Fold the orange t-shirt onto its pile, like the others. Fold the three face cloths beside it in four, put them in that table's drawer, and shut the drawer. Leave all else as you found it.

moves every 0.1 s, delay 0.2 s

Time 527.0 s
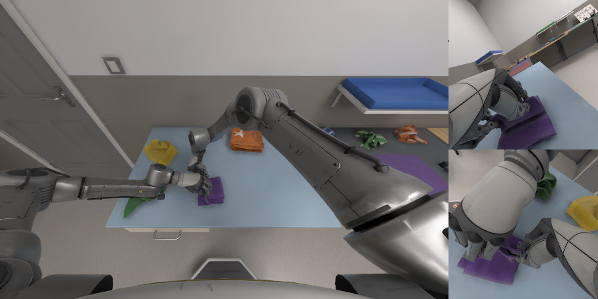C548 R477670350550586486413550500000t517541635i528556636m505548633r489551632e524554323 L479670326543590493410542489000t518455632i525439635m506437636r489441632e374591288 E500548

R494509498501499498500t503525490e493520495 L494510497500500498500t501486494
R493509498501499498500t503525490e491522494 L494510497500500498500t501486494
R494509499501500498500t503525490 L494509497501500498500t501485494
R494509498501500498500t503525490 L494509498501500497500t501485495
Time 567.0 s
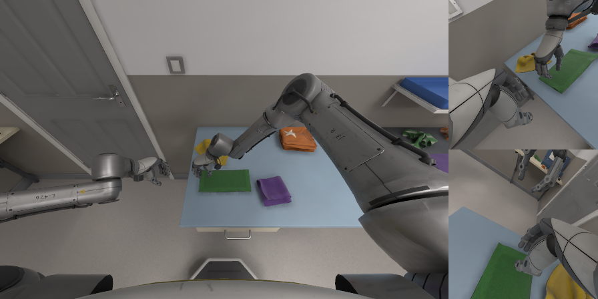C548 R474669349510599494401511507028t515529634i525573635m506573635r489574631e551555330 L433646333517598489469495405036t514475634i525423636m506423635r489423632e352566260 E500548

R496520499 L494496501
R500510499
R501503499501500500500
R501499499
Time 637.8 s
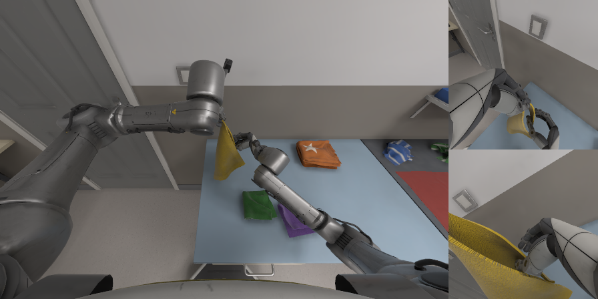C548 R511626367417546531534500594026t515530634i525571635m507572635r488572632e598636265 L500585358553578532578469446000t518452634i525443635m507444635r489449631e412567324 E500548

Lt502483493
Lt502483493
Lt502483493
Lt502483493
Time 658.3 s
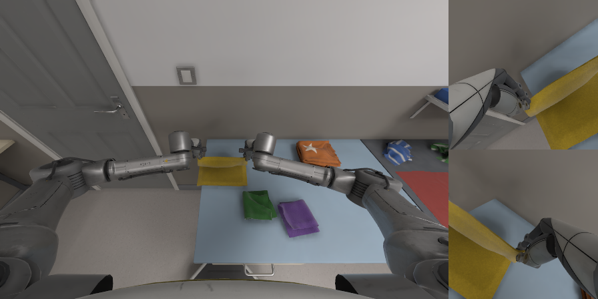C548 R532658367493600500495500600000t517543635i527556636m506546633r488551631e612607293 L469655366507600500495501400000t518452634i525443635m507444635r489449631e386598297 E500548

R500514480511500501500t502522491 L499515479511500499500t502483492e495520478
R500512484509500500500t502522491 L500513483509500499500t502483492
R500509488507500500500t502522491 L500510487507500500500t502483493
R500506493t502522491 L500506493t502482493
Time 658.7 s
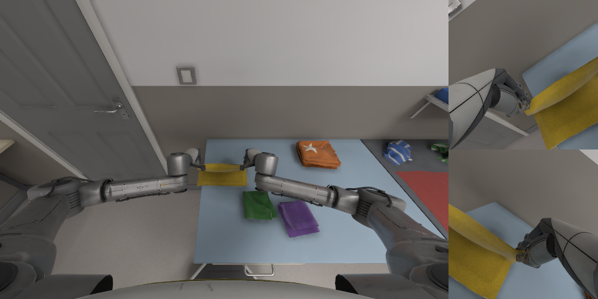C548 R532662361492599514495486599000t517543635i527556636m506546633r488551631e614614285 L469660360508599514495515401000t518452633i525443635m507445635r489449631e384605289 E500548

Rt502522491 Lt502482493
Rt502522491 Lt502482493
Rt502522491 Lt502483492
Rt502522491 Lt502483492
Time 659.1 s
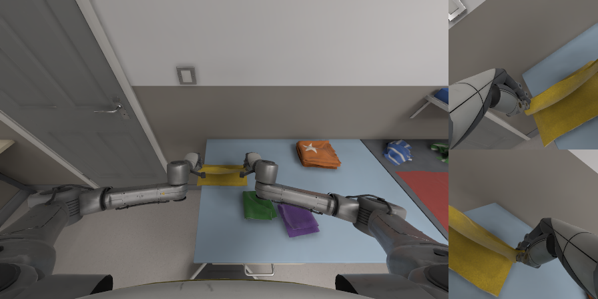C548 R532665359492598518495481598000t517543635i527556636m506546633r488551631e614617280 L469663358508598519495519402000t518452634i525443635m507444635r489449631e384609285 E500548

Rt502522491 Lt502483492
Rt502522491 Lt502483492
Rt502522491 Lt502483493
Rt502522491 Lt502483493
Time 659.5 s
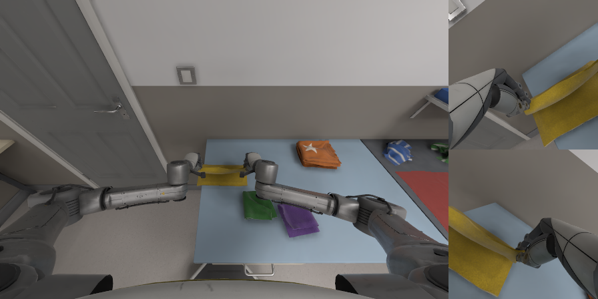C548 R532665359492598518495482598000t517543635i527556636m506546633r488551631e615617280 L469662358508598518495519402000t518452633i525443635m507445635r489449631e384609285 E500548

Rt502522491 Lt502483493
R500499498501500500500t502522491 L500500498501500500500t502483493
R501501496502500500500t502522491 L500501495502500500500t502483493
R501503492504500500500t502522491 L500504491504500499500t502483493
R502505489506500501500t502522491 L501506488506500499500t502483493
R502508487507500501500t502522491e503509484 L500509487507500500500t502483493
R502509489507500500500t502522491 L500511487507499500500t502483493
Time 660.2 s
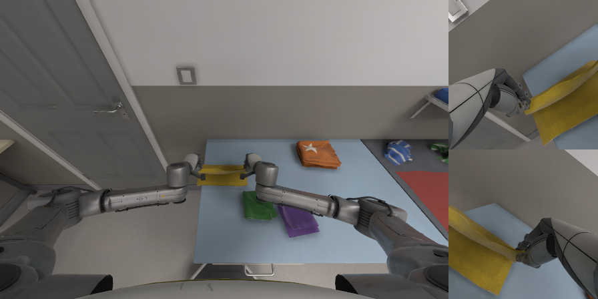C548 R532665358492597521495479598000t517543635i527556636m506546633r488551631e615618278 L469663356509597521495522403000t518452633i525443635m507445635r489449631e383610283 E500548

R501510490507500500500t502521491 L500512488506500500500t502483492
R501510491506500501500t502521491 L500512489505500500500t502483492
R501511491505500501500t502521491 L500512489505500499500t502483493
R501511492505500500500t502521492 L500513490505500499500t502483493e501508488
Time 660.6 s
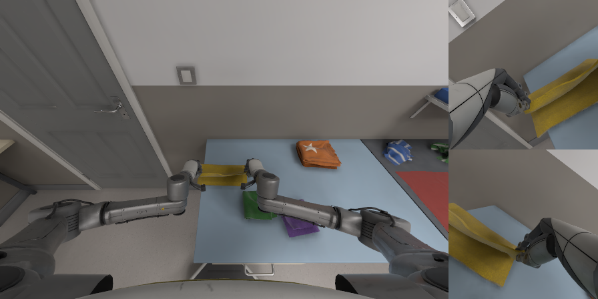C548 R533669354491594532495468595000t517543635i527556636m506546633r488551631e616623270 L469668351509595531495532405000t518452633i525443635m507445635r489449631e384617275 E500548

R500512493505500500500t502521492 L499513491505500500500t502483493
R500512494505500500500t502521492 L499514492504500500500t502483493
R500512494504500500500t502521491 L499514492504500500500t502483493
R500509495503500501500t502521491 L500511493504500500500t502483493
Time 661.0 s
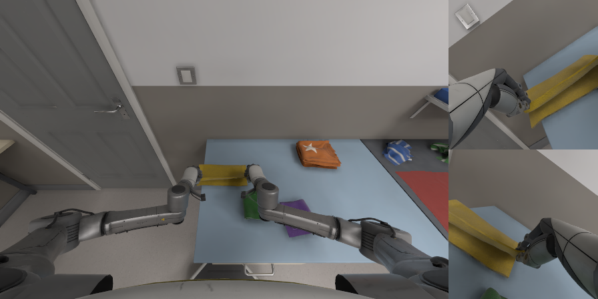C548 R533674351491592538495462592000t517543635i527556636m506546633r488551631e615626265 L469673348509592537495538408000t518452633i525443635m507445635r489449631e384620271 E500548

R501507496502500501500t502521491 L500507496t502483493
R501503497t502521492 L500503498t502483493
Rt502521492 Lt502483493
Rt502521492 Lt502483493
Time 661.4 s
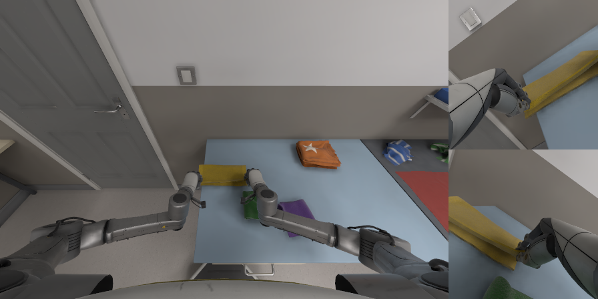C548 R533678350491590542495458590000t517543634i527556636m506546633r488551631e614629261 L469678346509590542495542409000t518452633i525444635m507445635r489449631e385623266 E500548

Rt502521491 L500499499t502483493
Rt502521491 L500500498501500500500t502483493
R500500497501500500500t502521491 L500501496502500500500t502483493
R500501495502500500500t502521492 L500501494503500499500t502483492
R500501494503500500500t502521492e501500498 L500501493504500500500t502483492
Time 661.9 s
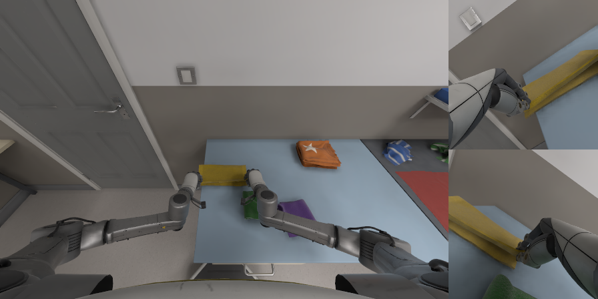C548 R533678349490590542495457590000t517543634i527556636m506546633r488551631e614629260 L469679346509590542495543410000t518452633i525443635m507445635r489449631e385624265 E500548

R500500495t502521492e501499499 L500502493503500500500t502483492
Rt502521491 Lt501483493i497512495
Rt502521491 L500501498t501483493
Rt502521491 L500500499t501484493
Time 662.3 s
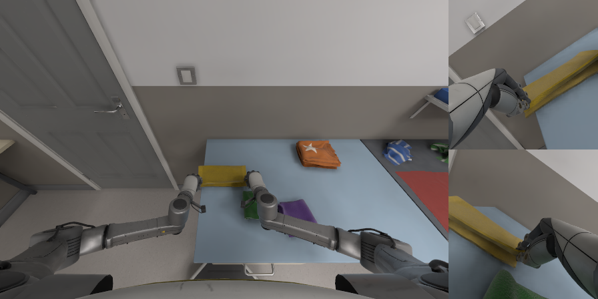C548 R533679348491589545496455589000t517543635i527556636m506546633r488551631e614630259 L469679344509588546496547412000t518451633i525443635m507445635r489449631e385625263 E500548

R500499499t502521492 Lt501483493
Rt502521492 Lt501483493i498513495
Rt502521492 Lt501483493
Rt502518493i496489495m500502500r500502500 L500499499501500500500t501487495i498510496m499504498r500498500
Rt500506497i497499499m501510502r500509501 Lt499500498i499501498m500496499r500491501
Rt499493500i498510500m501518503r500515501 Lt498513501i499491500m500489500r500486500
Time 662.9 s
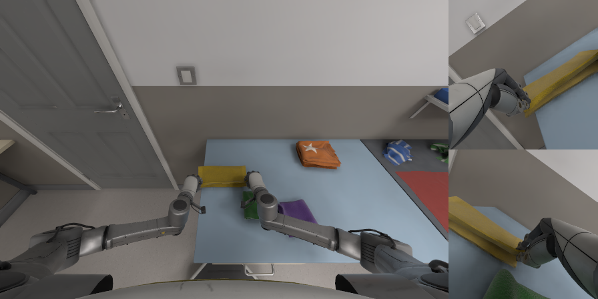C548 R533679348491589545496455589000t517543635i527556636m506546633r488551631e614630259 L469680344510588546496547412000t518451633i526443636m507445635r489449631e385625263 E500548

Rt498489500i499512499r500510499 Lt497516501i500488500m500487500r500489500
Rt498487501i499510498m500512501r500509499 Lt497515501i500490500m500490501r500491500
Ri499507498m500513501r500506500 Lt499507500i500495500r500494500
Rt500497500m500511500
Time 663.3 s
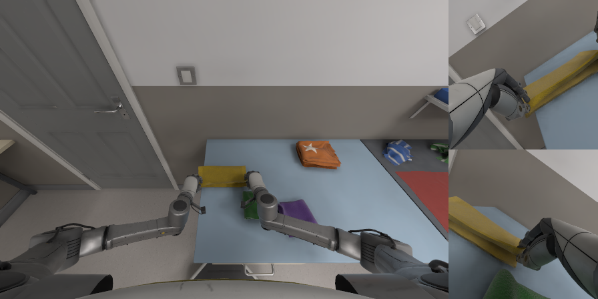C548 R533679348491589545495455589012t516537634i525567636m507562635r488564631e614630259 L469680344510588547496547412013t516463634i525434635m506434635r489436631e385625263 E500548

Rm500510501
Rt500501500
Rt501508499m500499500r500499500
Rt501516496i500495499m500494499
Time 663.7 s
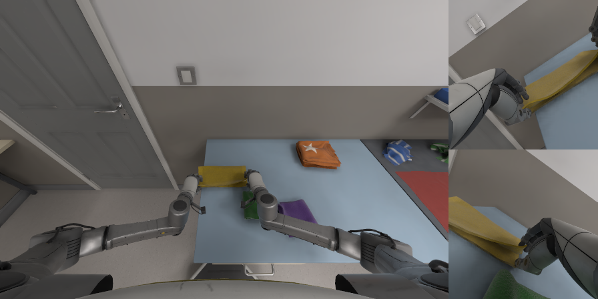C548 R533679348491589545496455589025t515532634i524573635m506572635r488569631e614630259 L469680344510588547496547412020t516467634i525431635m506431635r489431631e385625263 E500548

Rt502521493i499491498m500492498
Rt501515494
Rt498487503i501504502m500501501r500501500
Ri501502502m500502502
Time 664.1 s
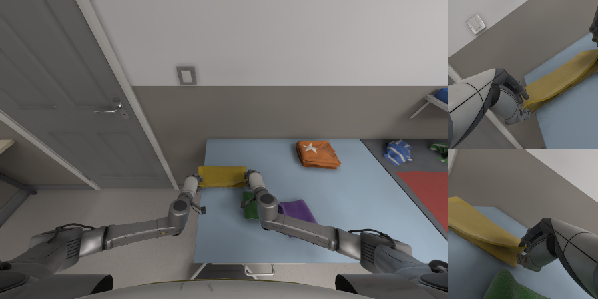C548 R533679348491589545496455589003t519548630i524568634m506568634r488568631e614630259 L469680344510588547496547412020t516467634i525431635m506431635r489431631e385625263 E500548

Rt498492503i500502501m500502501r500498500
Rt499494501i500498500r500501500
Rr500501500
R500499498t499496501 L500500497
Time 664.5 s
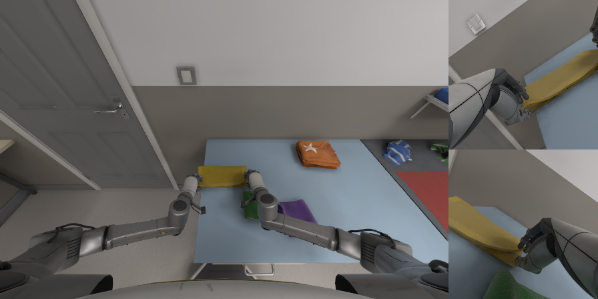C548 R533679348491589545496455589017t516536634i525570635m506569635r488568631e614630259 L469680344510588547496547412020t516467634i525431635m506431635r489431631e385625263 E500548

R500498496499499499500 L500500494
R501496494498499499500 L500499490499500500500e497498499
R501493494496500500500 L499498487
R501490494495500500500 L498496487498500501500
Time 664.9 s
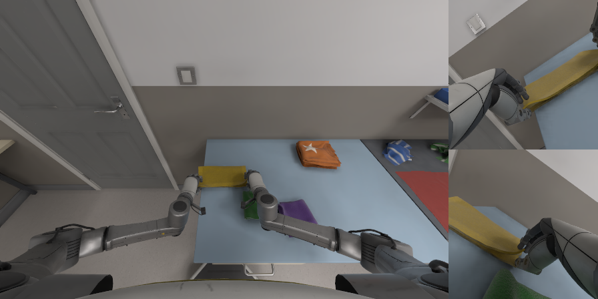C548 R533679347491590544494456590020t516533634i525568635m506569635r488570632e615629259 L469680342510588547496547412020t516467634i525431635m506431635r489431631e385625262 E500548

R501487495494500500500 L498492488497501501500
R502486495494500499500 L498489492496501500500
R502486496494499499500 L498488495496501500500
R502485498495498500500 L498486497497502500500
